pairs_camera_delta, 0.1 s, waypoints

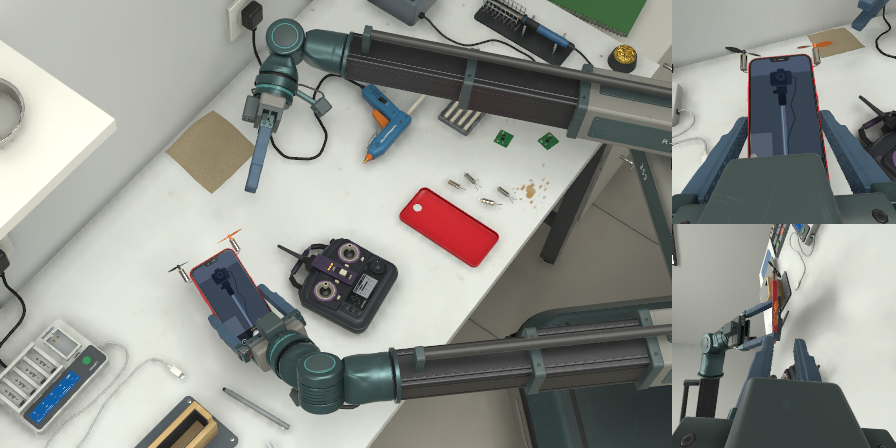R -132 -64 1764, -22 96 -19, -15 16 98, 22. L -146 127 1706, -53 -38 76, 81 -50 31, 78. Camera 1636, 3 -49 -87

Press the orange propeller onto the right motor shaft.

R: position x=+3 y=-4 z=+3 rotation rx=-0.1 ry=+0.3 rz=-0.3 | L: position x=-2 y=+10 z=+11 rotation rx=-2.8 ry=-2.0 rz=-8.7 grip=-10
